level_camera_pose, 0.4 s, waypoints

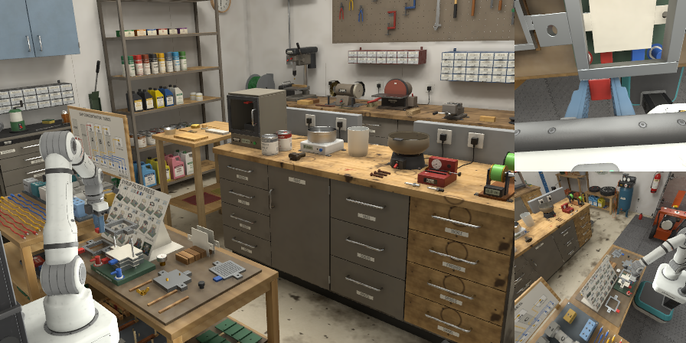R -677 749 1758, -1 100 0, 72 1 -70, 25. Base. Camera 954, -1 29 96, 100 5 0
R331687690499600500572501430025 B500500500

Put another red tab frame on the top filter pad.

R333690687501600501572500431000
